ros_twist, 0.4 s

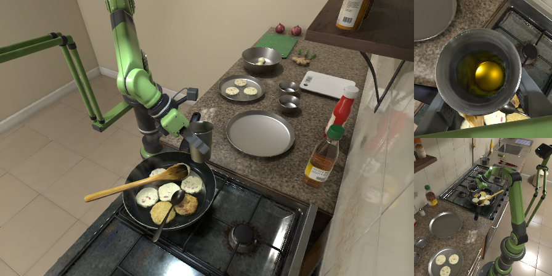R 449 -253 1071, 56 27 -79, 71 -65 28, 64. Camera 704 -659 1561, -36 62 -70, 87 50 -1

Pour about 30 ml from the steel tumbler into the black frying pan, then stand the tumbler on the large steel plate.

twist: {linear: {x: 0.094, y: -0.202, z: -0.036}, angular: {x: -0.45, y: -0.29, z: -0.28}}
gripper: {position: 0.046}
